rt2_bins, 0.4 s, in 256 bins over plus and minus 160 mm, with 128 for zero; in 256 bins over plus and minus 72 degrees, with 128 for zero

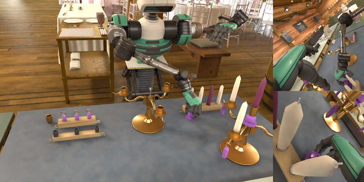R 491 139 32, -1 -1 -100, 88 48 -1, 34, tips 15 15 124, 24 65 125, 6 63 125, -10 40 66, -21 39 59. L 382 263 392, 25 -44 -87, -43 75 -50, 96, tips 15 12 123, 21 -106 124, 4 -106 125, -13 -107 122, -28 -104 102. Base. Camera 1386 -409 716, -85 21 -49, 22 97 4

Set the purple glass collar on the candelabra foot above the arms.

0 145 110 166 129 128 129 208 128 131 128 128 125 127 128 125 127 128 128 126 129 129 126 128 128 128 128 128 128 0 128 128 128 128 128 128 128 128 128 128 128 128 128 128 128 128 128 128
